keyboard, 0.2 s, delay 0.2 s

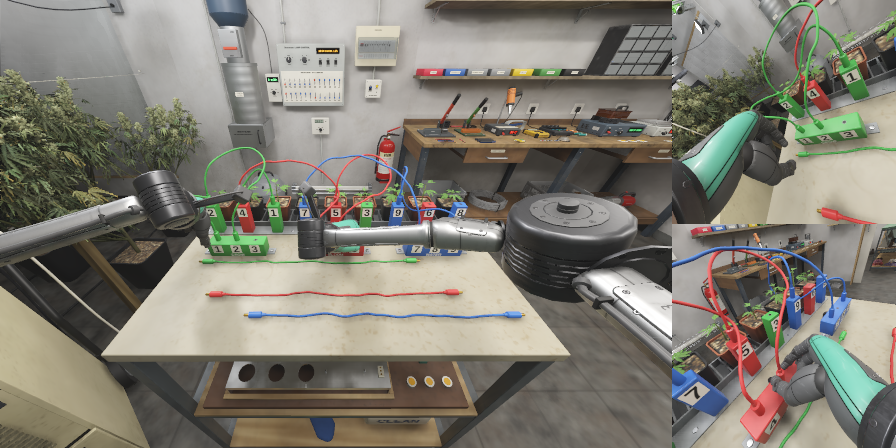R 3 382 489, -24 71 67, 94 0 34, 5, tips 22 37 122, 15 69 126, 7 45 63, -10 43 56, -22 42 51. L -298 320 401, -16 97 17, 44 22 -87, 12, tips 15 -27 124, 15 -66 125, 7 -44 74, -10 -40 66, -22 -39 60. Base. Head 0 28. Camera 451, 0 58 81, 100 0 0

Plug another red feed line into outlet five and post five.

R> d1 w1 z3 thumb -4 -7 3 index 1 -4 0 middle 0 -1 6 ring 0 -1 5 little 0 -1 4 B 0 0 -0.1
